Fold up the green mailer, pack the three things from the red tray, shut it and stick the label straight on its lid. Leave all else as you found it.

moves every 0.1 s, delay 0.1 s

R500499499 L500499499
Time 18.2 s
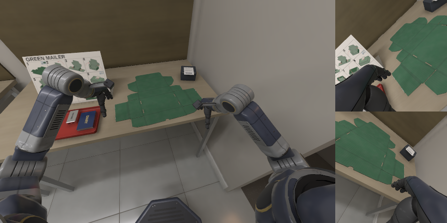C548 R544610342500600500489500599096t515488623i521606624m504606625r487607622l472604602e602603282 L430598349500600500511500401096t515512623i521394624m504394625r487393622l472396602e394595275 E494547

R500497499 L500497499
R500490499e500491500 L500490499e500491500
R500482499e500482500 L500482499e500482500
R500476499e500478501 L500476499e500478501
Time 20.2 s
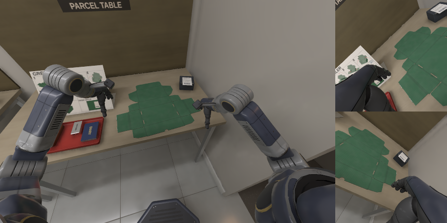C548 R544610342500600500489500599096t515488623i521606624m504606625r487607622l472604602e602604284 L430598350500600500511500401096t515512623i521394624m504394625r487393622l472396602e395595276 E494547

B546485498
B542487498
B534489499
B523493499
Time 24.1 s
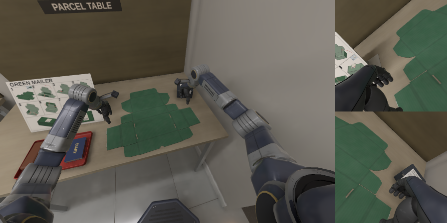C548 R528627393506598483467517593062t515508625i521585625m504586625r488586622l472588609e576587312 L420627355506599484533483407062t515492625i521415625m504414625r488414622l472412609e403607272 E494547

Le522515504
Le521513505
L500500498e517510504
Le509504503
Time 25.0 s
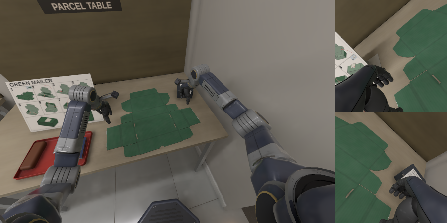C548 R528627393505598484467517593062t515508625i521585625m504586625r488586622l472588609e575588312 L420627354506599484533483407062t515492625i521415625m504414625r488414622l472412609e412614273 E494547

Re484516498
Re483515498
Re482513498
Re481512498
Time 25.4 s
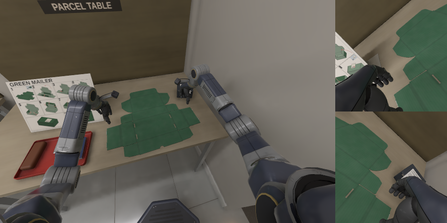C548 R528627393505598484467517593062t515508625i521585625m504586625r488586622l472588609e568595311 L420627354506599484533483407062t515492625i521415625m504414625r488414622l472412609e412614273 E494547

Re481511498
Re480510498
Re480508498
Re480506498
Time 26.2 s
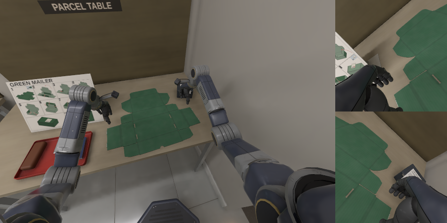C548 R528627393506598483467517593062t515508625i521585625m504586625r488586622l472588609e557601309 L420627354506599484533483407062t515492625i521415625m504414625r488414622l472412609e412614273 E494547

R501527503501500499500 L501528503
R500531505 L500531505
R498528506 L498528506500500500500
R498527506 L498528506
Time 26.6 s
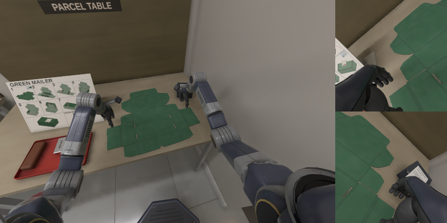C548 R528640395507598484467517593062t515508625i521585625m504586625r488586622l472588609e556604307 L420640357506598483533482407062t515492625i521415625m504414625r488414622l472412609e415618270 E494547

R498525506 L498525506
R499515503 L499515503
hold
hold
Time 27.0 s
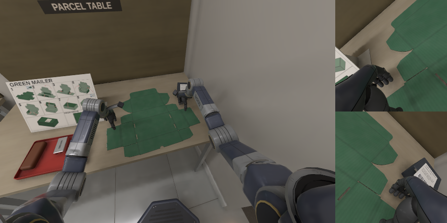C548 R527647397507598484467517593062t515508625i521585625m504586625r488586622l472588609e555604307 L419647359506598483533482407062t515492625i521415625m504414625r488414622l472412609e416619269 E494547

hold
L500499499
hold
R500500499 L500501499
R501502498 L501503498
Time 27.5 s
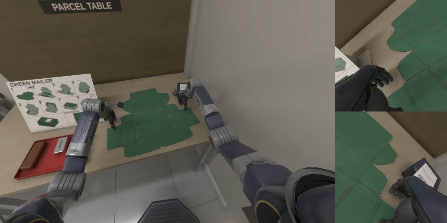C548 R527647397506599484467517593062t515508625i521585625m504586625r488586622l472588609e555604307 L419647359506598483533482407062t515492625i521415625m504414625r488414622l472412609e416619269 E494547

R501504497 L501504498
R501505498 L501504498
R501505498 L501505498
R500505498 L500505498
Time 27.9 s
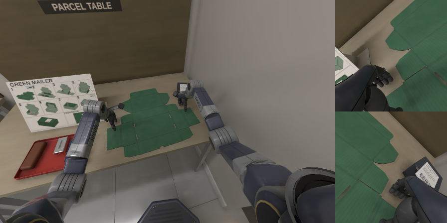C548 R528650397506599484467517593062t515508624i521585625m504586625r488586622l472588609e555605307 L419650358506598483533482407062t515492625i521415625m504414625r488414622l472412609e417620268 E494547

R500504498 L500504499
R500504498 L500504499
R501504499 L501504499
R501504499 L500504499
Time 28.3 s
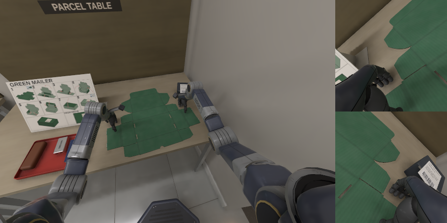C548 R528652396507599484467517593062t515508625i521585625m504586625r488586622l472588609e555605306 L419652358506598483533482407062t515492625i521415625m504414625r488414622l472412609e417621268 E494547

R500504499 L500504499
R500504498 L500505498
R500499499500500500500i500501500 L500499499500500500500i500499500
R500499499499500500500
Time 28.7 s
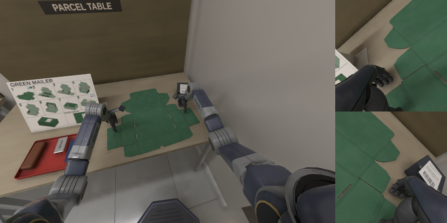C548 R527652397506599485467516593062t515508625i521585625m504586625r488586622l472588609e554606307 L419652359506599484533483407062t515492625i521415625m504414625r488414622l472412609e417621268 E494547

Ri500501500
hold
hold
hold
R504500489 L504500490499500500500
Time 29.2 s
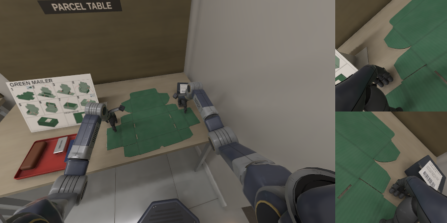C548 R527652397506599484467517593062t515508625i521585625m504586625r488586622l472588609e555605306 L419652358506599484533483407062t515492625i521415625m504414625r488414622l472412609e418621267 E494547

R507500479499500500500i501501500 L508500481
R508500473 L508500476499501500500
R508500469499501500500i500499500 L506500474i500501500
R506500469 L504500474500501500500
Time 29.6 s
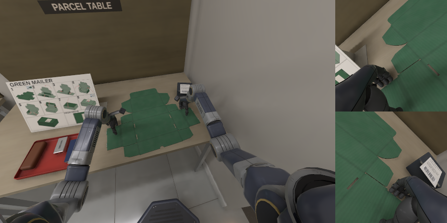C548 R530652388506599484468517593063t515508625i521587625m504586625r488586622l472588609e558615298 L422652351506598483533482407063t515492625i521414625m504414625r488414622l472412609e420625261 E494547

R505500470500501500500 L504500475500502500500
R505500470500502500500 L503500475499502500500i500501500
R505500470i500498500m500499500 L503500475
R505500471499501500500 L503500476500501500500
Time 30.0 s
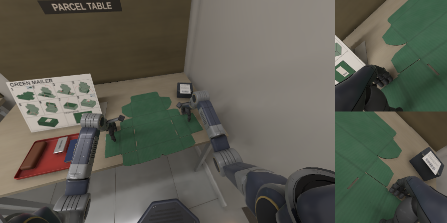C548 R532652375505599484470517594063t515508625i521586625m504586625r488586622l472588609e560623287 L423652340505598483531482406063t515492625i521414625m504414625r488414622l472412609e424630252 E494547

R505500471499501500500 L503500476500502500500
R505500471499502500500 L503500476499502500500i500501500
R505500471 L503500477
R504500474 L503500479499501500500
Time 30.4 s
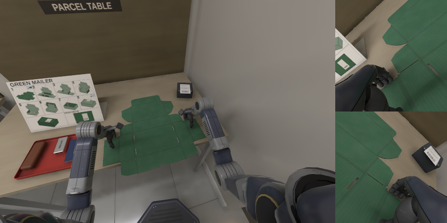C548 R534652362505599484472517594062t515508625i521585625m504585625r488586622l472588609e560629277 L425652330505598483528482406063t515492625i521414625m504414625r488414622l472412609e430633244 E494547

R504500478500501500500 L503500481
R503500480 L502500483500501500500
R503499483499501500500 L501499486500501500500
R500494496 L500495497i500502501
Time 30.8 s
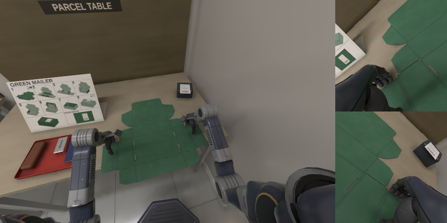C548 R536652353504599484473517595062t515508625i521585625m504585625r488586622l472588609e559632270 L426652322504598483527482405063t515492625i521414625m504414625r488414622l472412609e436635238 E494547

R497487508 L498487508i500501500
R497473509i500501500 L497473509e471491521
R499463505 L498463505i500499500
R500473500 L499474500i500499500
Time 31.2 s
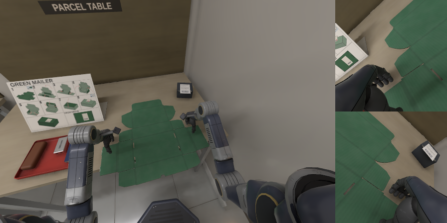C548 R535644355505598483474518595062t515508625i521585625m504585625r488586622l472588609e560628277 L425644324504598483527482405062t515492625i521416625m504414625r488414622l472412609e427632245 E494547

R500490498 L501490498
hold
hold
hold
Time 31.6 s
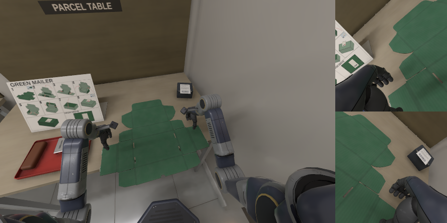C548 R535639355504598483474518595062t515508625i521586625m504585625r488586622l472588609e560628279 L425639324504598483527482405062t515492625i521415625m504414625r488414622l472412609e425631247 E494547

L500500500
L500500500
hold
hold
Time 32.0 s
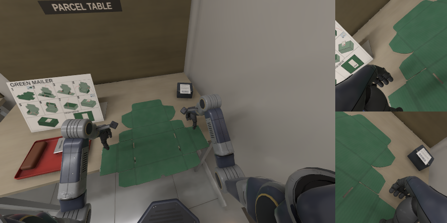C548 R535639355504598483474518595062t515508625i521586625m504585625r488586622l472588609e560628279 L425639324504598483527482405062t515492625i521415625m504414625r488414622l472412609e425631247 E494547

hold
Rt516507501i501510499m500505501r500501500
Rt543531494i502528494m500517501r499511500l499503499 L500500499
Rt553555477i504544482m500542495r498531495l495512495
Rt535570460i504540478m500555481r496547483l491525486
Rt500566455m500545477r496539482l490529479
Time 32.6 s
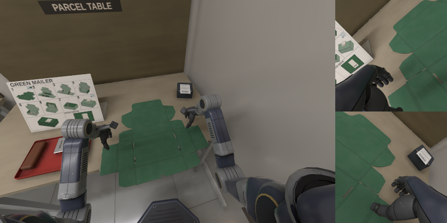C548 R535639355504598483474518595057t568549612i524623614m504618624r486609620l469597606e561628279 L425640324504598483527482405062t515492625i521415625m504414625r488414622l472412609e425631247 E494547

Rt483543471i501510492r498521486l493519484
Rt484520486i501507493m501509492r499510491
Rt491505498r499507493l499504496
Rt496501500 Li500499500
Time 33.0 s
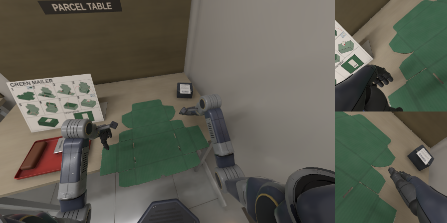C548 R535639355504598483474518595029t558603574i526642599m504653603r483642601l461621587e561628279 L425640324504598483527482405062t515492625i521415625m504414625r488414622l472412609e425631247 E494547

Rm500501498 Lt516493501i501490499m500496501r500499500
Rm500502498l500501498 Lt543469494i502472494m500482501r499490500l499497499
Lt553445477i504456482m500458494r497468495l495488495
Lt535430460i504459477m500449485r496459488l491475486
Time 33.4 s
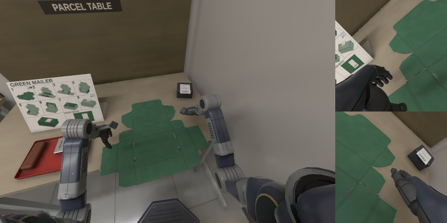C548 R535639355504598483474518595030t555604574i527643597m505654602r482645597l461623586e561628279 L425640324504598483527482405061t548474623i522394622m504401627r487407622l472410608e425631247 E494547

Rl499501499 Lt499434456i503477484m500461482r496458478l490471479
Rm500499501 Lt485458471i502490492m500480487r498474482l493481484
Rl499502498 Lt485481488i501493493m500490491
Rm500499501l500502498 Lt491494498m500493493r500495495l499496496
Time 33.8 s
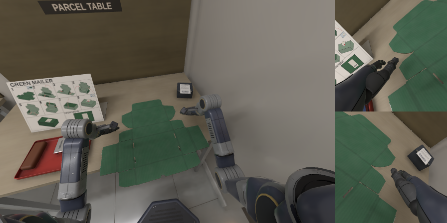C548 R535639355504598483474518595030t555604574i527643597m505654601r482645597l460623585e561628279 L425640324504598483527482405028t562400575i526360601m504353608r483358601l461380588e425631247 E494547

R499500495500499500500m500499501 L499500501501502500500t495498500
R496500475500492499500 L491503513507512497500
R492500454499484499500 L482507525513522495500l500499498
R489500444499480499500l500499501 L478509529515526494500
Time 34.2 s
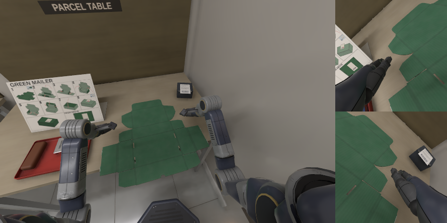C548 R534640347507598483466518592030t555604574i527643597m505653602r482645597l460624584e560631272 L422641329506599489514488402029t556396575i527357597m504347603r483355597l460377585e424631245 E494547

R488501443499480499500 L478510531516526494500
R489501443498480499500l500499501 L478512531517526494500l499499499
R490501443497480499500 L478515531517526495500
R490502443498480499500 L478519530516525495500l499498498
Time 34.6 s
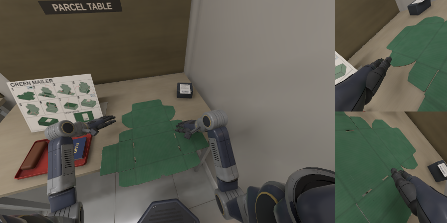C548 R529640323513598485440520577030t555604574i527643597m505653602r482645597l460623585e557635256 L413646344514599508474511404030t556396575i527356597m504347602r483355597l460378586e417628249 E494547

R490502445498480499500 L479521528515523495500l500498498
R491501453498483499500 L482520524513519495500
R492501461498486499500 L486519520511515496500
R494501465498488499500 L488518517509514497500
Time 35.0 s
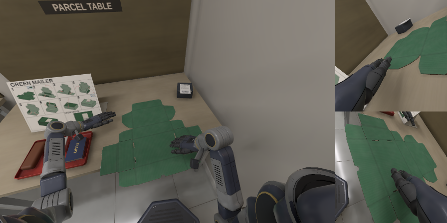C548 R525641301518597487422522558030t555604574i527643597m505653602r482645597l460623585e553636240 L405655356526594521447532422030t556396575i527356597m504347602r483355597l460376584e409619260 E494547

R493503466499489499500 L491514514507512498500l500501501
R490506465499489500500 L494509510506508499500
R489509472499491500500 L497505504l500501501
R488512482499495500500e496493476 L500501499501501500500
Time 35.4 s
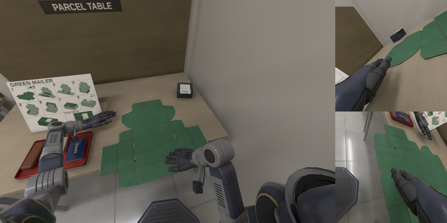C548 R521642287521597489413524543030t555604574i527643597m505653602r482645597l460623585e551633225 L401661362533591526437542434030t556396575i527356597m504347602r483355597l460377585e405610271 E494547

R487515490500498500500 L501500499
R487515494500499500500
R492510496
R498504498
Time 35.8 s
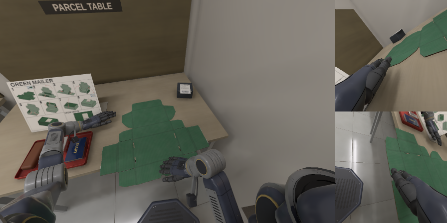C548 R515649283522597490412525540030t555604574i527643597m505653602r482645597l460623585e551631219 L401661362533591526437542435030t556396575i527356597m504347602r483355597l460377585e405610272 E494547

hold
hold
hold
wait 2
R501499500 L502498498
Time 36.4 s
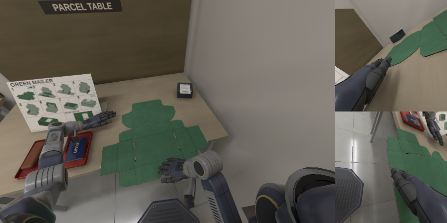C548 R515649283522597490412524540030t555604574i527643597m505653602r482645597l460623585e551630218 L401661362533591526437542435030t556396575i527356597m504347602r483355597l460377585e405610272 E494547

hold
hold
hold
R503508500
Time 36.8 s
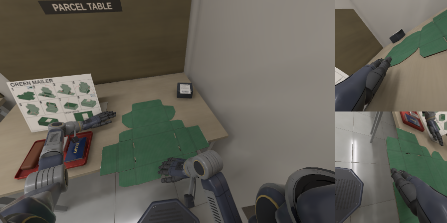C548 R515649283522597490412524540030t555604574i527643597m505653602r482645597l460623585e551631219 L401661362533591526437542435030t556396575i527356597m504347602r483355597l460377585e405611271 E494547

R504514500
R503514500
R502512499
R501511499
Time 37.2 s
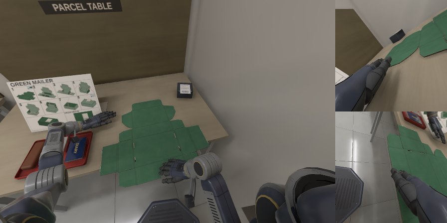C548 R516655283522597490412524540030t555604574i527643597m505654602r482645597l460623585e550629214 L401661362533591526437542435030t556396575i527356597m504347602r483355597l460377585e405611271 E494547

R501510500 L502499500
R501509501m499499501 L505499501
R501508500 L510500502
L520502506
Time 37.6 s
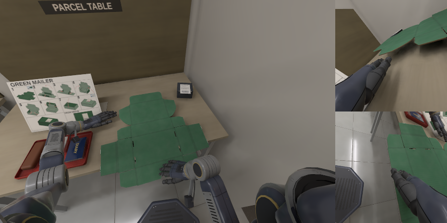C548 R516659284522597490412524540030t555604574i527643597m505654601r482645597l460623585e550628212 L403661362533591526437542435030t556396575i527356597m504347602r483355597l460377585e406611271 E494547

R501501499 L529504510
L535505512
L536504513
L535503512
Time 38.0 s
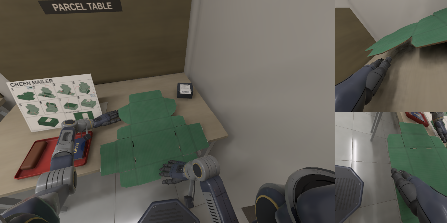C548 R516659284522597490412524540030t555604574i527643597m504654601r482645597l460623585e550628212 L417663368533591526437542435030t556396575i527356597m504347602r483355597l460377585e412615272 E494547

L533503511e509505502
L530502511
Rm500498502 L528502510
R501496499 L527501509
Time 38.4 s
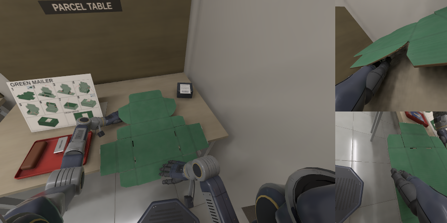C548 R516659284522597490412524540030t555604574i527643597m504654601r482645597l460623585e550628212 L431664373533591526437542435030t556396575i527356597m504347602r483355597l460377585e417617273 E494547

R500492500 L524501508
R496488510502502503500 L515500505
R492487522504503507500m500501499
R487490535505505511500
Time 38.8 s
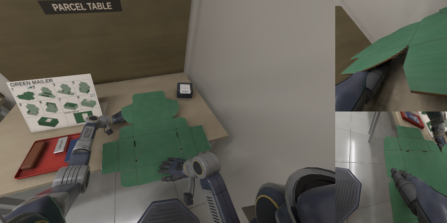C548 R514654289517598492412518543029t555604574i527643597m504652603r482645597l460623585e550630218 L437665376533591526437542435030t556396575i527356597m504347602r483355597l460377585e419617275 E494547

R483494543507506513500
R482499546508507514500
R482504544509507514500
R485508537508506513500 L501498498
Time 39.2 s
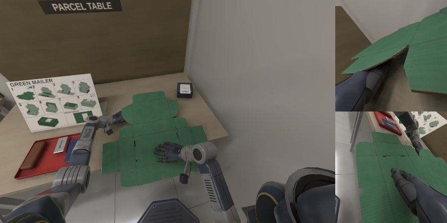C548 R505654309496600502415496552030t555604574i527643597m504653602r482645597l460623585e551634229 L437665375533591526437542435030t556396575i527356597m504347602r483355597l460377585e419618274 E494547

R488512528507505511500
R493516518506504508500 L501496498501500499500
R497518509504502505500 L502494497
R499519503503500504500 L503491495502500498500
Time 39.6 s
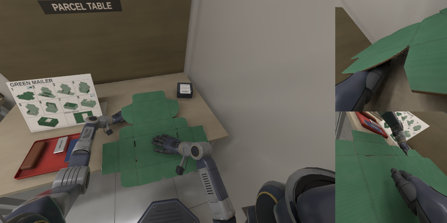C548 R501660318484598510419481556030t555604574i527643597m505654601r482645597l460623585e550634229 L438664375534590527437543435030t556396575i527356597m504347602r483355597l460377585e419618273 E494547

R500519501502500503500 L504490494503500497500
R500518500501500501500r500501499 L504490494503500496500
R500517500m499498503 L504490495502500496500
R500518499 L503489495502500497500
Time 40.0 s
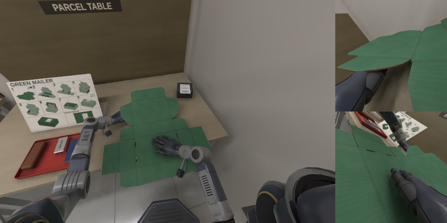C548 R500666320480597514420475555032t555604574i527645595m505657597r482648594l460623585e549633226 L439660373539587530440549437030t556396575i527356597m504347602r483355597l460377585e420621270 E494547

R500518498 L503489495503500497500
R501514498i500497504m498495506r500498502
R501511497i500496505 L501498499
Rm498493508r500496504 Lt501500499
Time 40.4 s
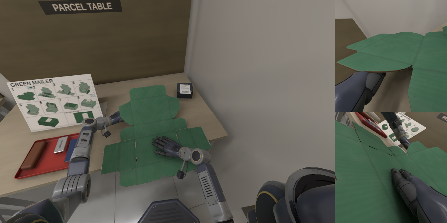C548 R500669320478596516421473554035t555604574i527648591m505659595r482649592l460623585e548633225 L440657372541585532441552438029t555396575i527356597m504347602r483355597l460377585e420622269 E494547

Rm498493509r500495506
Ri500494507m498489513r500494506l500499501 L501496498
Ri500493508m498488514 L505486489501500502500t500499499
Ri500493508m498488514 L509475480501501505500
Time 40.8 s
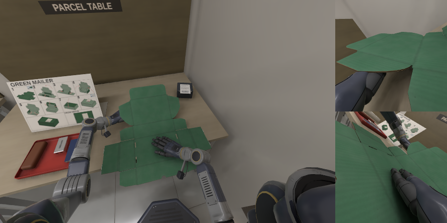C548 R500669320477596517421472554034t555604574i527647593m505658596r482648593l460623585e548633225 L441655370541585533441552438029t555396574i527356597m504347602r483355597l460377585e421623266 E494547

Rm498489513r500494507 L510472475501502506500t501500499
Ri501494508m498488513r500493507 L509473473500503506500t502501500
Ri501493508m498487514r500493508 L509477470500504505500t502501500
Ri501492509m498487514r500493508 L509480468501504504500e503508480
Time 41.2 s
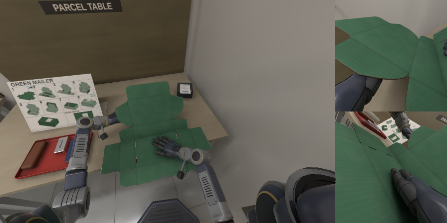C548 R500668320477596517421472554033t555604574i527646594m505657598r482646594l460623585e548633225 L444644359535588532434548442029t555396574i527356597m504347602r483355597l460377585e423628257 E494547

Ri501492509m498486515r500493508e499501505 L510485466503505505500
Ri500491510m498485515r500493508 L510488463506505507500
Rm498485515r500493508 L510492462510505510500
Ri500491509m498484515r500492509 L510495462512504513500t501501501
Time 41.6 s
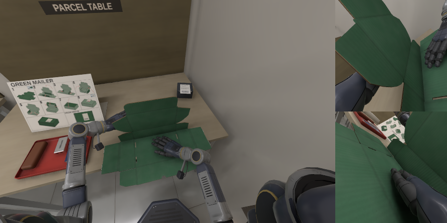C548 R500668320477596517421471554031t555604574i527644596m505655600r482645596l460623585e548633225 L448639343528588538425545451029t555396574i527356597m504347602r483355597l460377585e430633245 E494547

Ri501491509m498484515 L511501462513503514500
Rm498484515r501492509 L510508463512503514500
Rm498484515r501493508 L509516467511504513500
L508520472509504512500
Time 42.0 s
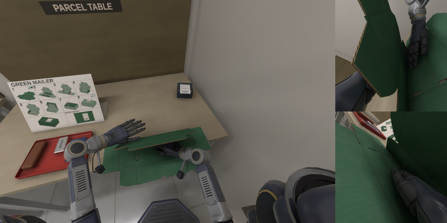C548 R499668321477596518421471554030t555604574i527643597m504654600r482645598l460623585e547633225 L451642328512583554415537463029t555396575i527356597m504347602r483355597l460377585e451636230 E494547

Rm498484516 L506514484505502507500t501500500
Rr501494507 L503506495501501503500
Rr501494506 Lt507502500
Rr501494506 Lt510504500
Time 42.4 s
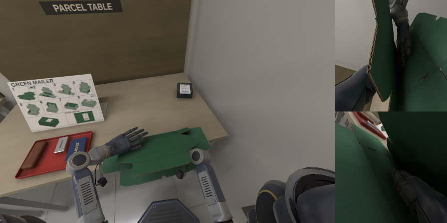C548 R499668321477596518421471554030t555604574i527643597m505655601r482645598l460623585e547633225 L452645324508582557412533466026t548393574i527356597m504347602r483355597l460377585e458635226 E494547

Rr501495505 Lt512504500
Rr501494506 L501501501t510504500
L500500502500501500500t511504501
L499497506498500499500t512505501
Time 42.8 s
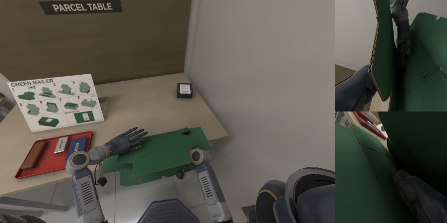C548 R499668321477596518421471554030t555604574i527643597m505655601r482645598l460623585e547633225 L452645324509582557412533465027t550394574i527356597m504347602r483355597l460377585e458635227 E494547

Ri501492509 L493487519494498494500t513506500
Rm497483515 L487479532491497489500t510505500
L486482543487497487500t508504500
Ri501493507m497482516 L487489549485496485500t502501500
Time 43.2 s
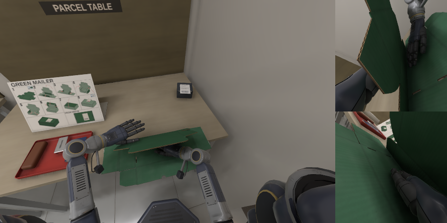C548 R499668321477596518421471554030t555604574i527644597m504654601r482644598l460623585e547633226 L448638336518587545419539457033t563400574i527356597m504347602r483355597l460377585e436635239 E494547

Ri501493508m497482516 L487498551485495486500t496498500
Ri501493507 L487506551486494489500t498499500
Rm497482516 L485512546490494493500t498499500
Ri501492507 L480514537495495497500t499499500e481482528
